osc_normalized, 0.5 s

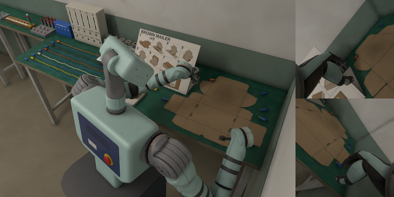R 457 -329 87, 7 -8 -99, 99 16 6, 32, tips 13 18 104, 18 61 105, 4 64 105. L 635 74 141, 22 6 -97, -96 -14 -23, 25, tips 13 -20 105, 18 -57 106, 4 -58 105. Base. Camera -279 -512 1037, 49 53 -70, 70 -72 -5

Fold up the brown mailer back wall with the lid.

[0.184, -0.014, -0.033, -0.074, -0.063, 0.113, 0.37, -0.003, 0.031, -0.003, 0.000, -0.003, -0.002, 0.000, -0.023, 0.001, 0.235, 0.009, -0.220, 0.025, -0.199, 0.122, 0.74, 0.001, -0.073, -0.019, 0.000, 0.050, -0.014, 0.000, 0.033, -0.009, 0.000, 0.000, 0.000]
